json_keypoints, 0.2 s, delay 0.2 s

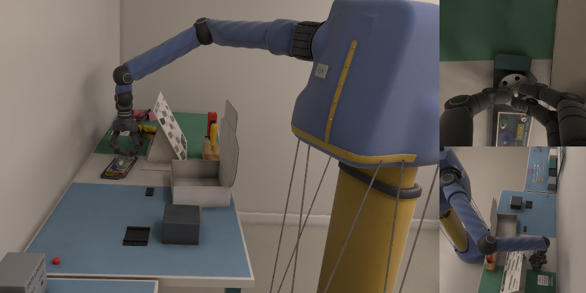R 634 -734 25, -4 1 -100, -91 41 4, 5, tips 0 -14 158, 15 19 160, -15 8 160. Camera 981 964 666, -41 -85 -32, -91 41 8
{"arm": {"points": [639.3, -735.2, 144.5, 645.6, -738.9, 24.1, 623.3, -728.7, 25.1], "thumb": [0.0, -13.7, 157.5], "index": [15.2, 18.8, 160.2], "middle": [-15.2, 7.8, 159.9]}}

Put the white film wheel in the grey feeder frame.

{"arm": {"points": [639.3, -735.2, 144.2, 648.7, -740.3, 23.7, 620.3, -727.4, 25.0], "thumb": [0.0, -17.7, 157.6], "index": [15.2, 23.0, 160.4], "middle": [-15.2, 11.9, 160.0]}}
